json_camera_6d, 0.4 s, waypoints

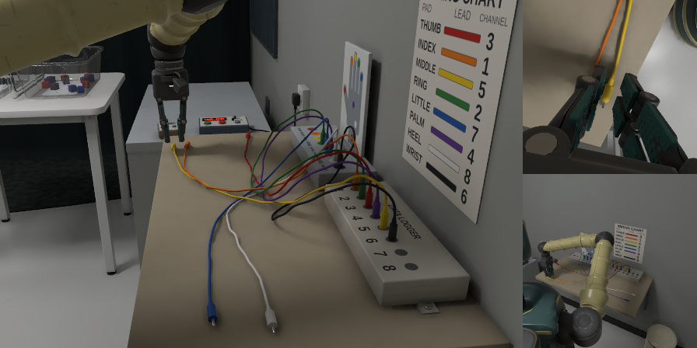R -209 -100 1205, 0 93 38, -98 8 -19, 20. Base. Camera 1219, 0 -92 -38
{"arm": {"position": [-0.209, -0.100, 1.205], "rotation": [0.204, 0.371, -0.906, -0.979, 0.078, -0.189], "gripper": 0.020}, "base": [0.000, 0.000, 0.000]}

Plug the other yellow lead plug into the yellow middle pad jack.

{"arm": {"position": [-0.213, -0.069, 1.218], "rotation": [0.210, 0.371, -0.904, -0.978, 0.080, -0.194], "gripper": 0.020}, "base": [0.000, 0.000, 0.000]}
